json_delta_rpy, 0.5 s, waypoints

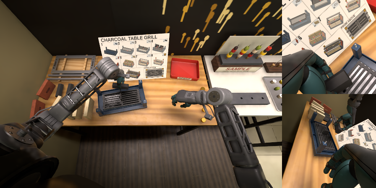R 515 3 163, 2 2 -100, -17 99 1, 20, tips 15 29 124, 24 65 125, 6 64 125, -10 40 66. L 432 341 144, -28 -16 -95, -82 -47 32, 29, tips 15 -24 124, 23 -68 126, 6 -68 125, -10 -43 56. Base. Head 35 66. Camera 208 34 825, 33 23 -91, 58 -81 0

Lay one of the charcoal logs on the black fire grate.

{"right": {"position": {"x": 0.1, "y": -0.2, "z": 0.1}, "thumb": {"thumb_x": 0.2, "thumb_y": -0.2, "thumb_z": 0.4}, "index": {"index_x": -0.9, "index_y": -0.2, "index_z": -0.5}, "middle": {"middle_x": -0.7, "middle_y": 0.1, "middle_z": 0.0}, "ring": {"ring_x": 0.0, "ring_y": 0.1, "ring_z": -0.1}}, "left": {"position": {"x": 24.0, "y": -42.5, "z": -59.3}, "rotation": {"roll": 0.2, "pitch": -0.1, "yaw": 16.6}, "grip": 0.15, "thumb": {"thumb_x": 1.0, "thumb_y": -11.6, "thumb_z": -2.2}, "index": {"index_x": -0.8, "index_y": 6.4, "index_z": -1.4}, "middle": {"middle_x": -0.3, "middle_y": 5.3, "middle_z": -1.3}, "ring": {"ring_x": 0.0, "ring_y": 0.0, "ring_z": -0.1}}, "base": {"forward": 0.0, "left": -0.1, "turn_left": 0.0}, "head": {"pan": -0.4, "tilt": 0.0}}
